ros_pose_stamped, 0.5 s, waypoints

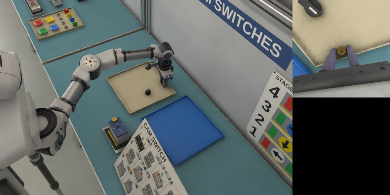R 839 281 17, 0 0 -100, -2 100 0, 29. Base. Camera 402 -658 1153, 22 60 -77, 94 -34 0
pose: {position: {x: 0.8388, y: 0.2814, z: 0.0173}, orientation: {x: 0.012, y: -1.000, z: -0.001, w: 0.000}}
gripper: {position: 0.0294}
base: {forward: 0.0000, left: 0.0000, turn_left: 0.000}

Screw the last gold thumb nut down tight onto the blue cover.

pose: {position: {x: 0.8386, y: 0.2815, z: 0.0176}, orientation: {x: 0.012, y: -1.000, z: -0.001, w: 0.000}}
gripper: {position: 0.0174}
base: {forward: 0.0001, left: -0.0001, turn_left: 0.000}
